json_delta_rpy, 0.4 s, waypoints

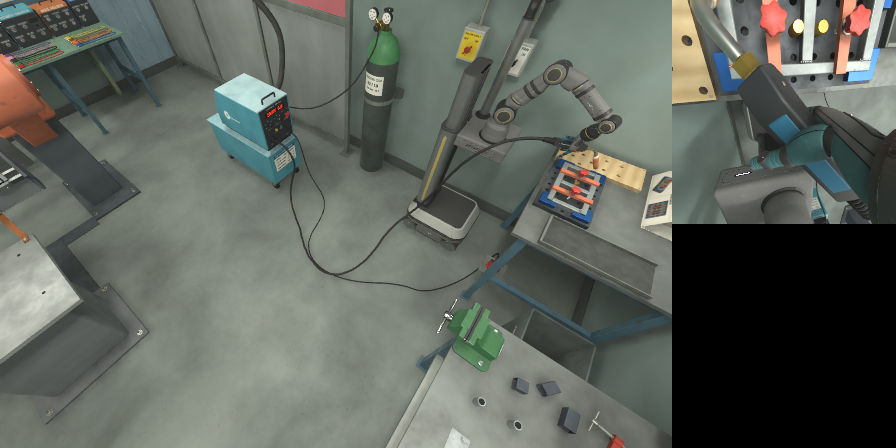R 372 12 365, -62 60 -50, 16 -53 -83, 52, tips 28 10 107, 20 111 91, 4 37 80. Base. Camera 186 -1581 1325, -36 43 -83, 79 62 -2

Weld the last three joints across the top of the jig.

{"arm": {"position": {"x": 1.6, "y": 0.9, "z": 1.7}, "rotation": {"roll": -1.9, "pitch": 2.6, "yaw": -0.7}, "grip": 0.47, "thumb": {"thumb_x": 2.0, "thumb_y": 21.4, "thumb_z": -1.1}, "index": {"index_x": 0.1, "index_y": -3.5, "index_z": 2.7}, "middle": {"middle_x": 0.0, "middle_y": -8.9, "middle_z": -10.7}}, "base": {"forward": 0.0, "left": 0.1, "turn_left": 0.0}}
